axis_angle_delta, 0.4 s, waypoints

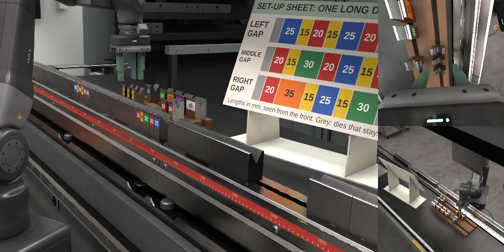R 559 -7 113, 0 0 -100, -90 44 0, 55. Base. Camera -598 -863 339, 84 47 -25, 50 -87 3

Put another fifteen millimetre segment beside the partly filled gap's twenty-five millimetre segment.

position: 1.4 1.4 0.0; rotation: 0.63 -0.78 0.01 0.4
